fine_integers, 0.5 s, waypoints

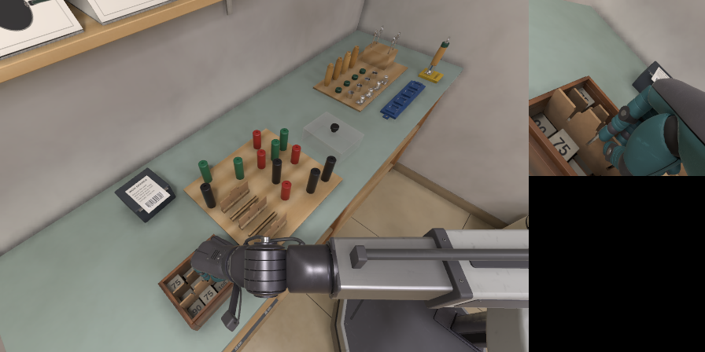R 630 452 949, 9 5 -100, 96 26 10, 0, tips 16 43 120, 28 52 120, 7 53 122, -8 27 71, -17 31 64. Base. Camera 438 480 1538, 39 -43 -81, -74 -67 0
63016,45152,94870,18771,24642,1397,0,1554,4256,12044,2782,5178,12028,729,5265,12166,-800,2662,7135,-1729,3071,6449,0,0,0

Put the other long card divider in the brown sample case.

63001,45165,92714,18772,24643,1382,0,2020,6894,10494,2053,3923,11528,510,3887,11355,-836,2587,6885,-1645,3119,6617,7,-8,-2
